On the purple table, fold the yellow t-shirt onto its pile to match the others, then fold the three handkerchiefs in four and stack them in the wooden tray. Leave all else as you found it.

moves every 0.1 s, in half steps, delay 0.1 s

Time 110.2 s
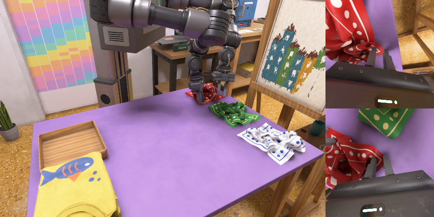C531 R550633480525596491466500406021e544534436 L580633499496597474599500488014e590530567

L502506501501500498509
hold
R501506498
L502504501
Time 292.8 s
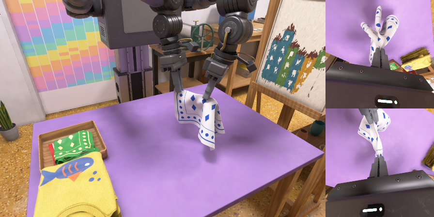C531 R515580407520596480456490411002e458485391 L536580395473596502460491409002e579500449

R524482430496470502500 L538482461496466502500
R523486434497472500500 L535486461496472502500
R518492443497476500500 L530492465496476502500
R513496457497484500500 L521496473497482500500
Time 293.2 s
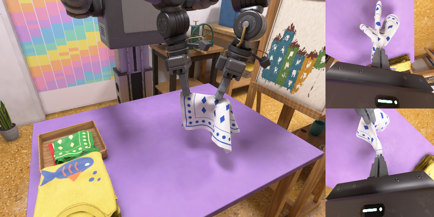C531 R520577394523596482475488404002e452485388 L543577388472596493481488403002e581500451

R510498467497488500500 L516498482499486502500
R506498482 L510498490
hold
L500500500498500499500
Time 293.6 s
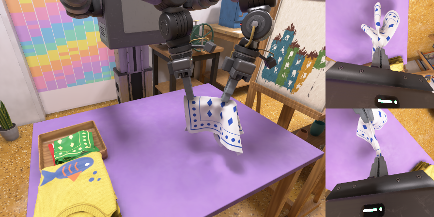C531 R521577388523596483482487403002e450486387 L546577384472596490489487401002e581500450

hold
hold
hold
hold
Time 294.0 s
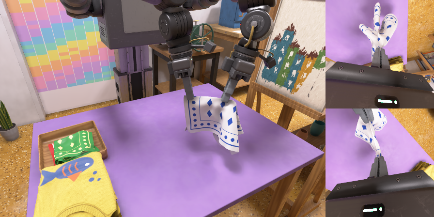C531 R521577388524596483482487403002e450486387 L546577384473596490489486402002e581500450

hold
hold
hold
hold
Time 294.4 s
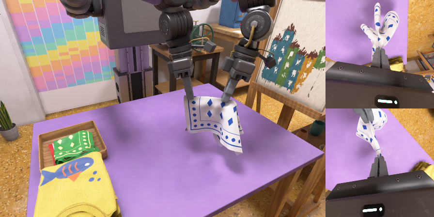C531 R521577388524596483482487403002e450486387 L546577384473596490489486402002e581500450

hold
hold
hold
hold
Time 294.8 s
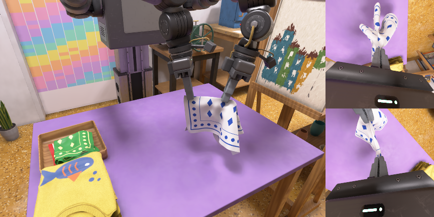C531 R521577388524596483482487403002e450486387 L546577384473596490489486402002e581500450

hold
hold
hold
hold
